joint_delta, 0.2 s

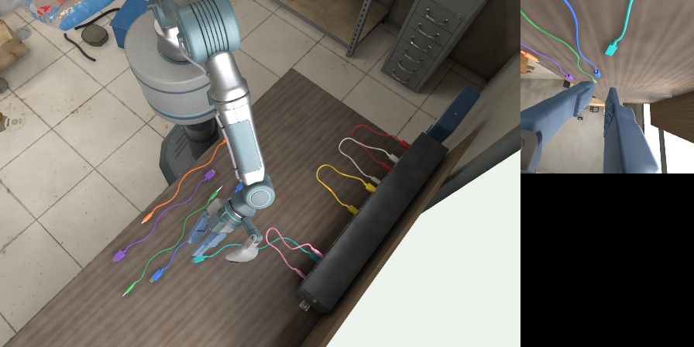R joints 36 53 93 103 -54 -31, 435 -533 104, -31 -75 -58, 86 -48 16, 22. Torso joints 258. Base. Camera 658 -609 1067, -18 34 -92, 87 50 1

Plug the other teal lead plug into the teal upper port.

R497545451523463508500 B500500500
